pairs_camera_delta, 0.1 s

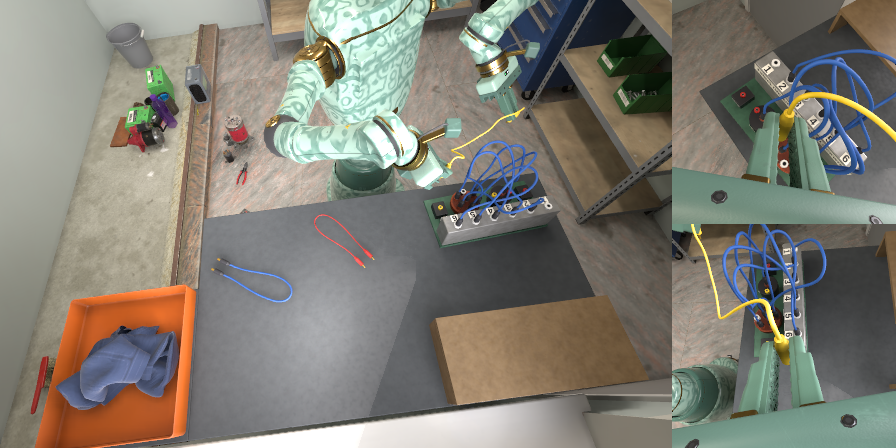R 221 -114 689, 69 11 72, 33 83 -44, 11. L 442 -278 842, 56 70 44, -64 70 -30, 10. Base. Camera 1028, -7 -45 -89

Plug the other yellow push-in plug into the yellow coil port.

R: position x=-2 y=+0 z=+0 rotation rx=+0.0 ry=+0.2 rz=+0.0 grip=-10 | L: position x=-2 y=+0 z=+0 rotation rx=+0.0 ry=+0.1 rz=-0.1 grip=-10 | base forward=+12 left=+16 turn_left=+1.3
